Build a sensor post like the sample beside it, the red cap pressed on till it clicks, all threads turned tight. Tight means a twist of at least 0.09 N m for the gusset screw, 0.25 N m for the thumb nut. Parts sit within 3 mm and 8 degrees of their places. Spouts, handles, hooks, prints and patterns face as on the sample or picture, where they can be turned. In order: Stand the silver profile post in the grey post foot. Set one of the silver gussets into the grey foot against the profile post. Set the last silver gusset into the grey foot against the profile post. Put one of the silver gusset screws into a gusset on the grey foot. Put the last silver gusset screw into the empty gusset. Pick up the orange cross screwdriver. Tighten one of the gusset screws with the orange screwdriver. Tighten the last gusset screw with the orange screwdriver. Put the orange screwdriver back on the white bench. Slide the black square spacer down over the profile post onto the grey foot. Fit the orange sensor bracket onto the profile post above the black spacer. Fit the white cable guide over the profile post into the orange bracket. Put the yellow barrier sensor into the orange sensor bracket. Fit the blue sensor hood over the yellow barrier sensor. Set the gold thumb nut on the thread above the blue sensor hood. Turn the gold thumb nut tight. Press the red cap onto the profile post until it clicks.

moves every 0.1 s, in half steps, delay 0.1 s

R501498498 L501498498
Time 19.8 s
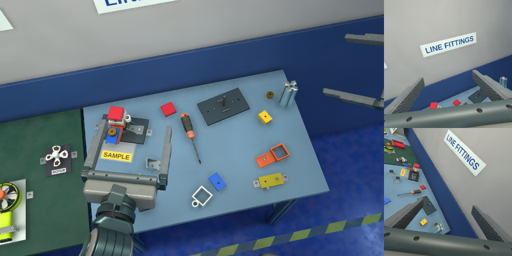C565 R582678373431548554539462584128e696695346 L466670330508522597599505491128e424718221

B501502495
B504508482
B508515464
B512521449
R495498496 B514526439
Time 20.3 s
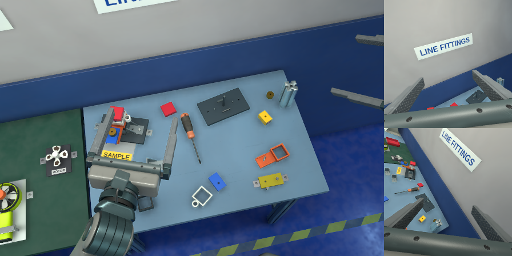C565 R589678373435548558545463581128e699696339 L470670338515522596598505483128e421718229

L497500497 B516528434
B515527435
B514523442
B511519453
B507512469
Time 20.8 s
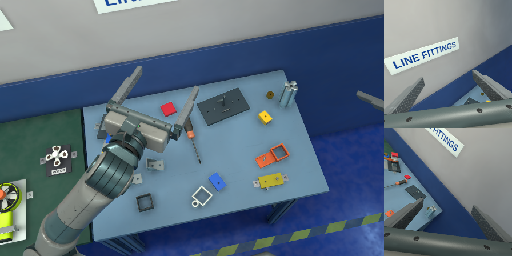C565 R606678368450548572562462569128e708695310 L483670361537522591592505462128e412718266

B502505486
hold
hold
hold
hold
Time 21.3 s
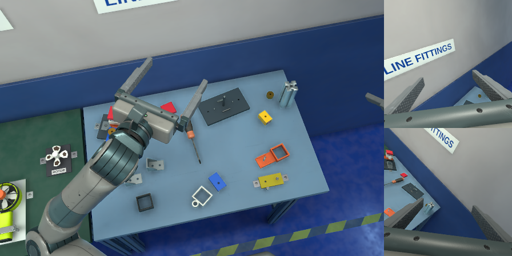C565 R611678366452548574565463566128e709695302 L487670364540522589591505458128e411718275

hold
hold
hold
hold
R500494498 L500494498
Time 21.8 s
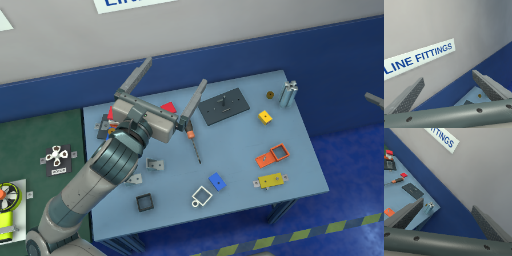C565 R610678366452548574565463566128e709695302 L487670364540522589591505458128e411718275

R500482498e498486504 L498482498e502486500
R498464498e498468504 L498464498e502468500
R498444498e498450504 L498444496e500448502
R498432496e493444511 L500432496e501438506
R500430496e493442511 L500430496e501434506
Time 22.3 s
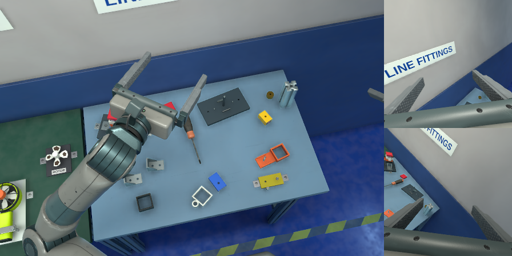C565 R610672366452548574565463566128e709691303 L487664364540522589591505458128e411714276

R500432498e495442510 L500432498e502436504
R500438498e498442504 L500438498e502440502
R500444498e500444498 L500444498e500446498
R500456496e505450492 L500458496e501458494
hold
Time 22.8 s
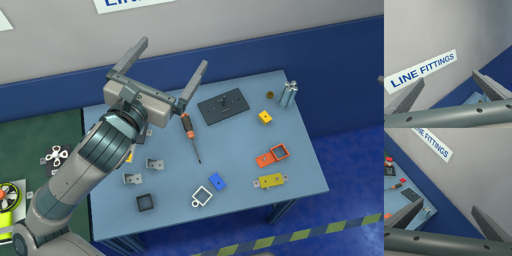C565 R610660367452548574565463566128e708679303 L487651364540522589591505458128e411701276

hold
L498494498
hold
hold
hold
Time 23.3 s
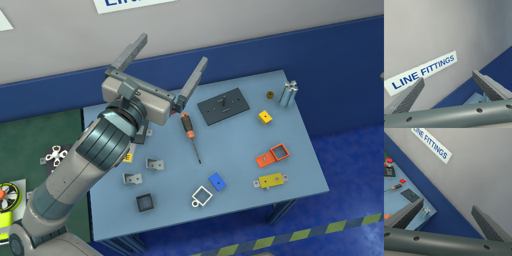C565 R610658366452548574565463566128e709675302 L487650364540522589591505458128e411698276

R493508511494496499500 L483510494496502504500
R485522529486492499500 L463526490489504507500
R474540556474486497500 L433550487479508510500
R464556575464482496500 L411568482472512513500
R455570582458480495500 L398582475468512517500
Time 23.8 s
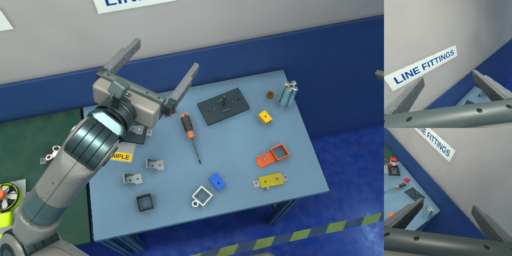C565 R608662372449555567561468572128e706678307 L481655363541530586589506455128e408697271

R445582579458478495500 L397588467468514517500
R437594558462480496500 L404594455468512517500
R430606535468484497500 L415598447470512515500
R423612506476488497500 L428602436474510513500
R421614485482492498500 L441604429476508514500
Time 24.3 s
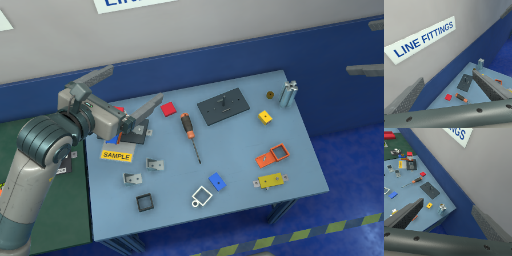C565 R596680385443571542550488586128e692686323 L462673356544551574584505446128e399693252

R419614469488494499500 L452608422479508512500
R419612463490496499500 L458608419481508510500
R420612459492496499500 L461610417481508510500
R420612459492496499500 L460608419483506510500
R422610459492496499500 L462604421483506510500e487434394
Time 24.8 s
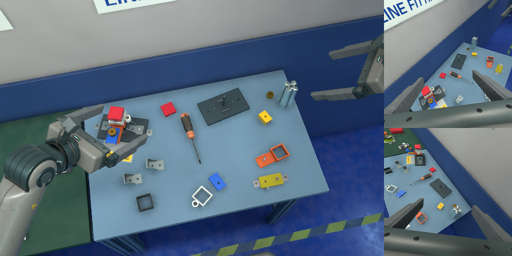C565 R580703380443575534546495589128e683698326 L452695341544564563581503441128e395689229

R426606462492496499500 L466600422483506508500e487386400
R437588467 L468598424483508508500e487332416
R451570473496498500500 L468596426485506508500e495314439
R466548480496498500500 L469586432485506508500e502340466
R481528488 L472572441489504507500e508394485
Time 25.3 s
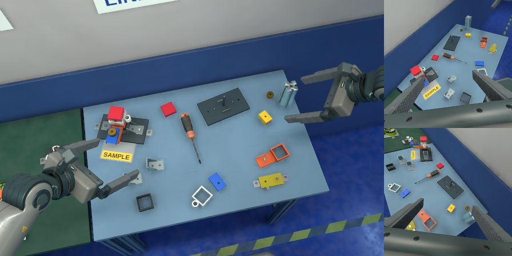C565 R567721373443576529544499590128e675710326 L445716327542573554578501437128e392664210

R493514493 L481552456491502505500e505444490
L489530473e503476494
L496514483e502494502
hold
R502498498
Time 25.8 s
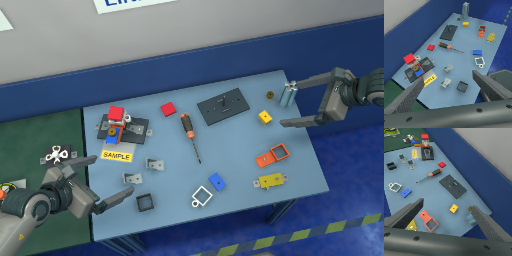C565 R565724372443577528544500590128e673712326 L441724320541576550577500436128e393649207

hold
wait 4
L502496496
R504496496 L502494496
hold
hold
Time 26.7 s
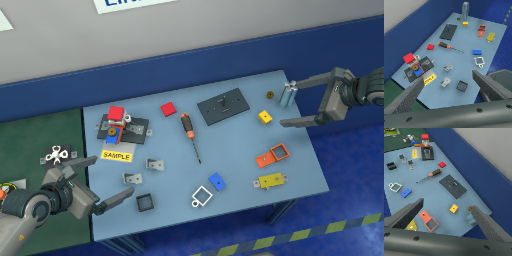C565 R565724372443577528544500590128e673712326 L442724320541576550577500436128e394648207

hold
hold
L517508512500504500480
L529518527500506498500
L542530543500508498500e496708538
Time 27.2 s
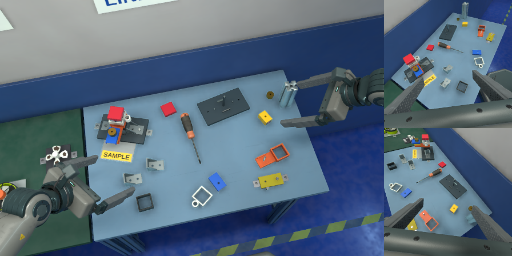C565 R565724372443577528544500590128e673712326 L443725321542576549576500435113e393650207

L547534553502508498500e510722555
L552536562502510498500
L565542573502512498500
L577550585502514496500
L586554594504516496500
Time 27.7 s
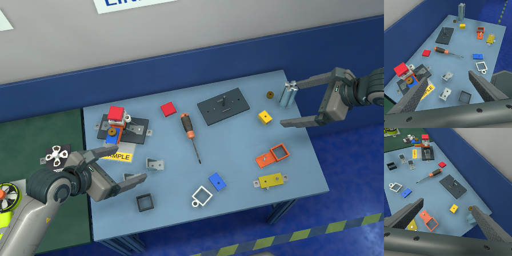C565 R565724372443577528544500590128e673712326 L452732332547575547572499430108e395688218

L590558596504518496500
L588558596504518498500e557594623
L588560596504518496500e558576619
L588558596504516496500e562566615
L588560596504516496500e568564612
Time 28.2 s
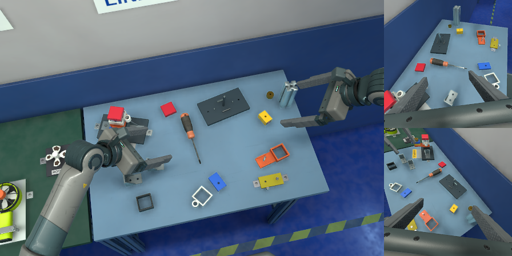C565 R565724372443577528544500590128e673712326 L469745352554573542563499422108e405712242

L586558596504516496500e577560611
L586560594504516496500
L586560594504516496500
L586560596504516498500
L584560596504516498500
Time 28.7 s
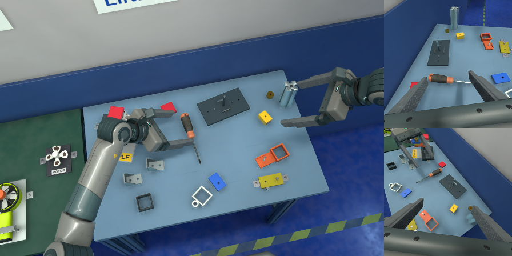C565 R565724372443577528544500590128e674712326 L487757371561570537553499415108e420723264

L584560596504516496500
L584560596504516496500
L581558591504516496500
L565552571502512498500
L541544547
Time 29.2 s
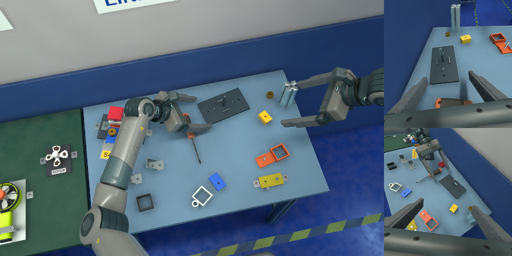C565 R565724372443577528544500590128e674712326 L503769391567567531542499409108e439728284

L520530522502502500500
L507518507
hold
hold
hold
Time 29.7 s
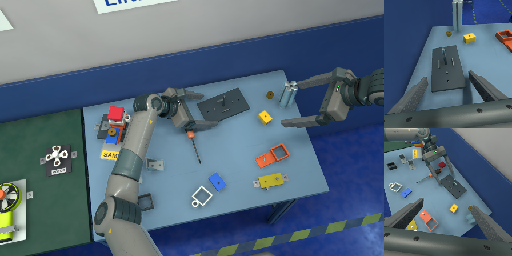C565 R565724372442577528544500590128e674712326 L507774395568567530540500408108e446728291

hold
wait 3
L496498498
hold
hold
hold
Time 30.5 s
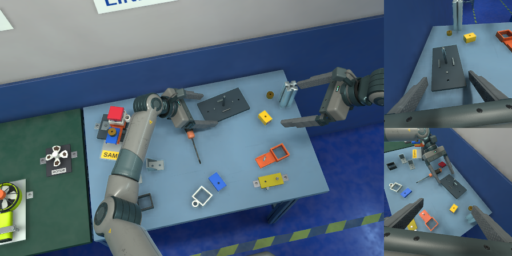C565 R565724372442577528544500590128e674712326 L507775395568567530540500408108e446728291

hold
L500504498
L500510500
L500516498
L500518498
L500514498
hold
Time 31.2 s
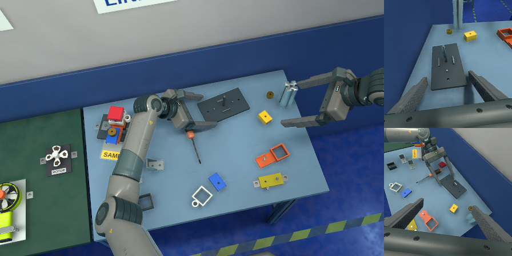C565 R565724372442577528544500590128e674712326 L507777395568567530540500408108e447729291

hold
hold
hold
L498498498500500500479
hold
hold
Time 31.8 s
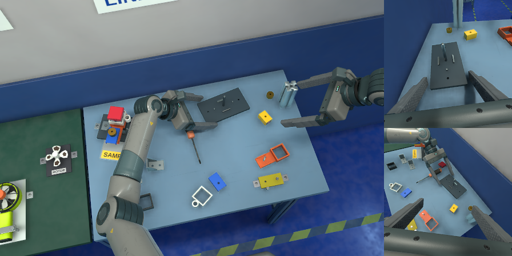C565 R565724372442577528544500590128e674712326 L507778396568567530540500408103e448729291

hold
L500496498
L500496498500500500492
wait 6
L500496504500510500500
L497496508500518500500
L497496508500518500500
hold
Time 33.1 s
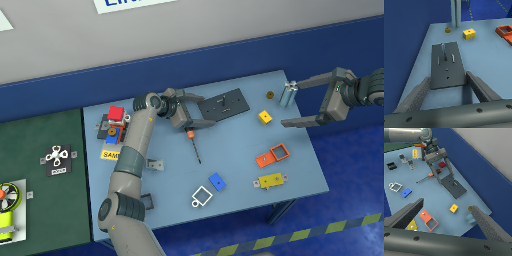C565 R565724372442577528544500590128e674712326 L507778396569567526535500406094e449727293

hold
L500494496
hold
hold
L500494496500502500514
hold
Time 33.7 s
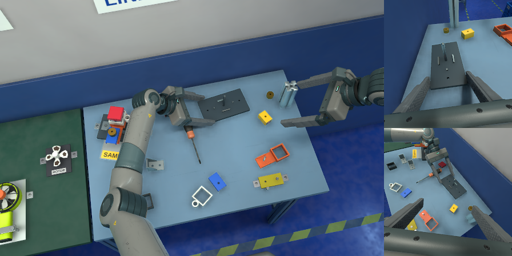C565 R565724372442577528544500590128e674712326 L507778397570567524533500405094e450726296

hold
L498500498
hold
hold
hold
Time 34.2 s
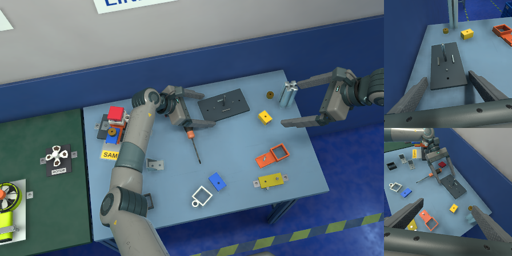C565 R565724372442577528544500590128e674712326 L507778397570567523532500405108e450726296

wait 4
L498500496
hold
hold
L500498498
hold
hold
R507510513502494500460 L498480498
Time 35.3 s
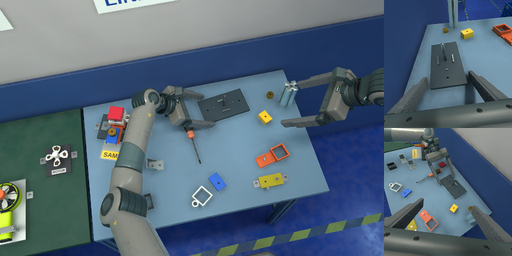C565 R565724372442577528544500590128e674712326 L506778397570567523532500405108e450726296

R515524530502486502460 L492458495500496500500
R528546553500474502460 L473428489500486502500
R538560573500464502466 L452408483497476506500e436486463
R543570585502458502500 L434394477495468508500e423480453
R547574590502456504500 L424390474495464508500
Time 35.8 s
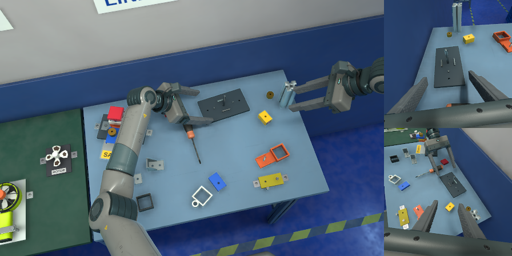C565 R570731381438576519530501595054e676712324 L502767395567569529540500408108e444724293

R548576592502456504500 L420388473493462507500
R548576592502456502500 L418388473493460507500
R548576592504458502500 L418386473493460507500
R547574586502460502500 L419390471495462510500
R537566564502468500500 L430404474495468508500
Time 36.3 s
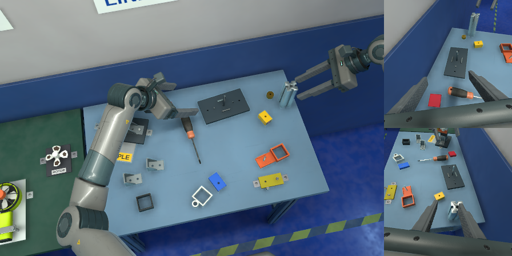C565 R579747400433575499500501600054e670713328 L486745391553574542563499422108e428717284

R522552537502480500500 L444424478495474506500
R510534515 L465452486
R506518505 L483474490498492502500
hold
L498496498500498500500
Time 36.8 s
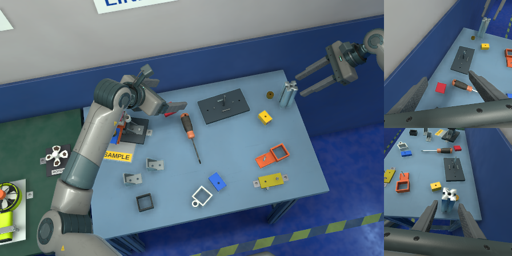C565 R583756406433574492488500599054e662712333 L477734388544577547573500432108e420710280

hold
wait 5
R498496498
hold
hold
R498498498
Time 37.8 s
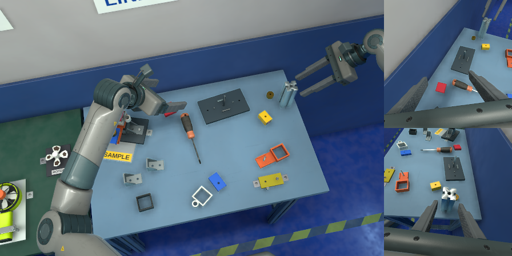C565 R583756407434574492488500599054e662712334 L477734388544577547574500432108e420710280

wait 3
R492506495500498500500
R487514495
R475528493
R469536493500498500500
R465538492
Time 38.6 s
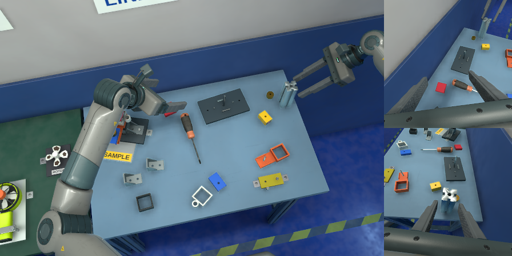C565 R581758406434574491487500599054e660713334 L477734388544577547574500432108e420710280

R467536492
R469534493
R471532493
R479524494
hold
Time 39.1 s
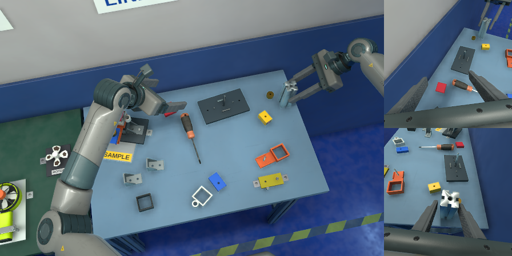C565 R575766405434574491487500599054e656717334 L477734388544577547574500432108e420710280

R496504498
hold
hold
hold
R500496498500500500474
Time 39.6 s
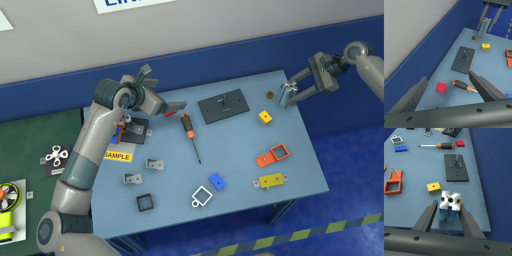C565 R573768405434574491487500599054e655718334 L477734388544576547574500432108e420710280

hold
hold
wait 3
R500484498e494500503
R500466498e495494506
R500442498
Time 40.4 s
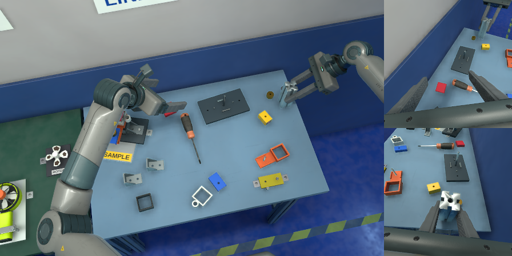C565 R573767405434574491487500599038e654718334 L477734388544577547574500432108e420710280

R496424498
R484410496500498500500
R466406494500496500500
R434414493500492500500
R405428490500490500500
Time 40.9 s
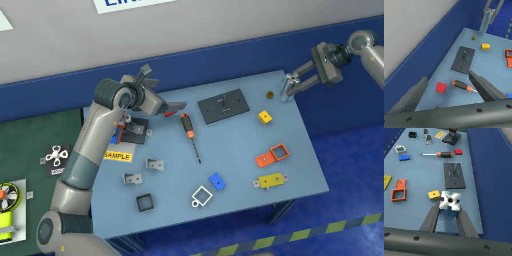C565 R571754405434575491486500599038e655713336 L477734388544577547574500432108e420710280

R381444487500488500500
R367456488500486500500
R359462487502486500500
R357466487502484500500
R357466487502486502500
